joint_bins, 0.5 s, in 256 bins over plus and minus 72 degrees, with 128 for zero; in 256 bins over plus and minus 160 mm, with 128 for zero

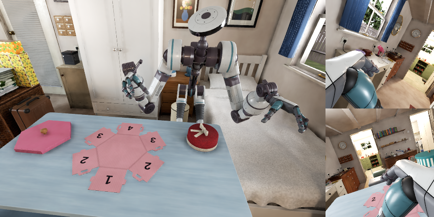R joints 34 21 44 143 -115 84 -138, 535 -367 1061, 51 67 -54, 86 -42 29, 119, tips 21 -14 152, 30 130 154, 6 130 155. L joints 40 21 14 137 15 -73 73, 692 346 1025, 76 -44 -48, -58 -79 -20, 119, tips 21 14 152, 30 -130 154, 6 -130 154. Torso joints 374. Camera 1352 -170 1461, -85 -6 -52, -9 100 2

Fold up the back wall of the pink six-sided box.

128 128 128 128 128 128 128 255 128 128 128 128 128 128 128 128 128 128 128 128 128 128 128 128 179 128 128 128 122 128 127 130 187 83 128
